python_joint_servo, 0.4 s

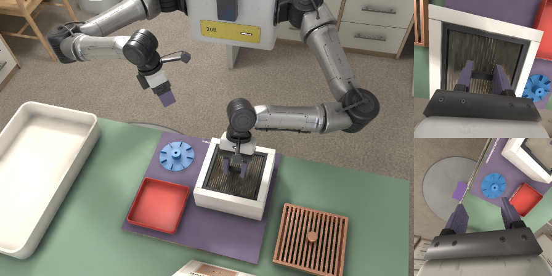R joints 88 40 -70 121 -81 94 -49, 423 -112 229, 2 22 -97, 76 64 16, 66. L joints 71 36 -72 111 -127 92 69, 555 135 109, 45 0 -89, 1 -100 0, 39. Torso joints 302. Base. Camera 1107 296 1062, -54 -23 -81, -29 95 -8
right.servo_j([1.534, 0.698, -1.219, 2.109, -1.407, 1.642, -0.850])
right.gripper.move(0.066)
left.servo_j([1.243, 0.623, -1.259, 1.936, -2.222, 1.611, 1.204])
left.gripper.move(0.039)
torso.move(0.302)
base.move(0.000, 0.000, 0.000)

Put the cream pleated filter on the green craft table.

right.servo_j([1.534, 0.697, -1.219, 2.109, -1.407, 1.642, -0.851])
left.servo_j([1.267, 0.621, -1.242, 1.939, -2.193, 1.635, 1.200])
left.gripper.move(0.000)
